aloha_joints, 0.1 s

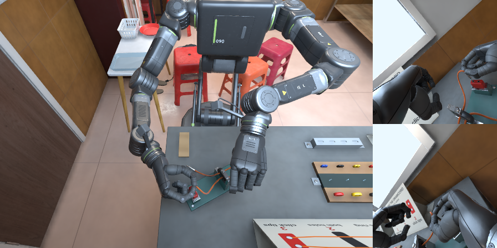R joints 64 24 -40 57 115 -33 18, 735 -94 93, 12 99 -9, 99 -12 0, 0, tips 17 38 107, 19 51 108, 7 44 67, -10 42 59, -21 41 54. L joints 96 15 -85 73 32 -53 63, 729 -7 114, 47 -8 -88, -85 21 -48, 6, tips 17 -32 107, 18 -62 108, 6 -43 74, -10 -40 66, -21 -39 60. Torso joints 202. Base. Camera 903 -95 593, -60 -8 -80, -10 99 -2
[1.681, 0.266, -1.487, 1.280, 0.552, -0.925, 1.092, 0.06, 0.017, -0.032, 0.107, 0.018, -0.062, 0.108, 0.006, -0.043, 0.074, -0.010, -0.040, 0.066, -0.021, -0.039, 0.060, 1.123, 0.415, -0.696, 0.990, 2.011, -0.568, 0.318, 0.00, 0.017, 0.038, 0.107, 0.019, 0.051, 0.108, 0.007, 0.044, 0.067, -0.010, 0.042, 0.059, -0.021, 0.041, 0.054, 0.202, 0.000, 0.000, 0.000]

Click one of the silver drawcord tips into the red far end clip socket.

[1.681, 0.266, -1.487, 1.280, 0.552, -0.924, 1.092, 0.06, 0.017, -0.032, 0.107, 0.018, -0.062, 0.108, 0.006, -0.043, 0.075, -0.010, -0.041, 0.065, -0.021, -0.039, 0.060, 1.117, 0.403, -0.679, 0.972, 2.023, -0.577, 0.290, 0.00, 0.018, 0.042, 0.105, 0.020, 0.048, 0.106, 0.007, 0.044, 0.067, -0.010, 0.041, 0.059, -0.022, 0.041, 0.054, 0.202, 0.000, 0.000, 0.000]
